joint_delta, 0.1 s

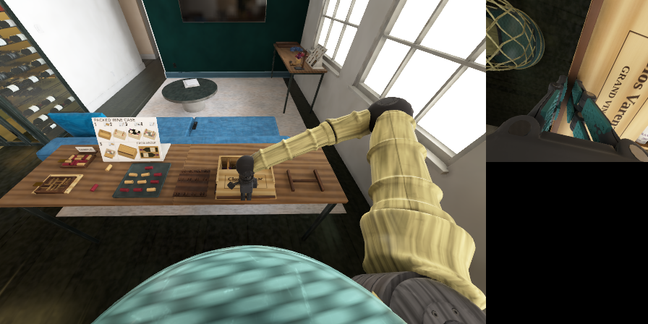R joints 96 40 58 125 77 65 7, 552 -105 127, 1 0 -100, 99 -17 1, 12. Torso joints 815. Base. Head -10 47. Camera 129 -15 843, 67 -12 -73, -18 -98 0

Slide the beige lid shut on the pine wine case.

R507497501454523490453488 B500500500 E500500
